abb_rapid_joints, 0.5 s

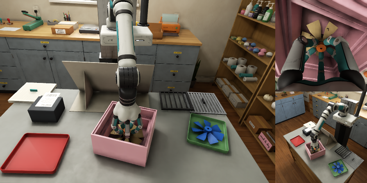R joints -1 60 70 0 49 -32, 720 12 65, 0 0 -100, 84 55 0, 35, tips 0 -26 147, 24 -8 146, 15 21 146, -15 21 147, -24 -8 146. Torso joints 804. Base. Camera 1216 -32 599, -82 13 -56, 13 99 5
MoveAbsJ [-0.9,60.4,70.4,0.2,49.1,-32.2], vmax, fine, tool0;
g_MoveTo 35.3;
Set_thumb [0.0,-25.6,146.6];
Set_index [23.9,-7.5,146.2];
Set_middle [15.4,20.5,146.2];
Set_ring [-14.8,20.9,146.8];
Set_little [-24.1,-7.9,146.4];
Set_torso [804.4];
Set_base [0.0,0.0,0.0];

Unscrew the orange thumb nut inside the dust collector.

MoveAbsJ [-0.9,60.3,70.5,0.1,49.0,27.9], vmax, fine, tool0;
g_MoveTo 34.6;
Set_thumb [0.0,-25.6,146.7];
Set_index [24.0,-7.5,146.1];
Set_middle [14.7,19.9,146.2];
Set_ring [-14.6,20.4,146.1];
Set_little [-24.3,-7.9,146.3];
Set_base [0.0,0.1,0.0];
